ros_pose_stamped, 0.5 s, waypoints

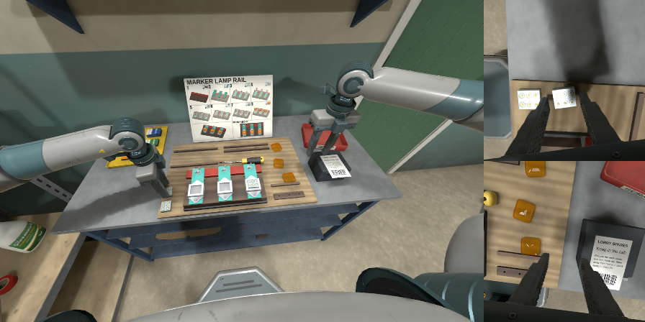R 516 -332 150, 0 0 -100, -1 -100 0, 49. L 484 244 51, -1 0 -100, 98 19 -1, 48. Base. Camera 133 -9 579, 65 -7 -76, -11 -99 0
right_pose: {position: {x: 0.5161, y: -0.3322, z: 0.1498}, orientation: {x: -1.000, y: 0.003, z: 0.001, w: 0.001}}
right_gripper: {position: 0.0487}
left_pose: {position: {x: 0.4845, y: 0.2436, z: 0.0505}, orientation: {x: -0.635, y: -0.772, z: 0.003, w: 0.002}}
left_gripper: {position: 0.0484}
base: {forward: 0.0000, left: 0.0000, turn_left: 0.000}

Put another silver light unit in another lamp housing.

right_pose: {position: {x: 0.5159, y: -0.3319, z: 0.1500}, orientation: {x: -1.000, y: 0.003, z: -0.001, w: -0.001}}
left_pose: {position: {x: 0.4839, y: 0.2437, z: 0.0305}, orientation: {x: -0.636, y: -0.772, z: 0.003, w: 0.002}}
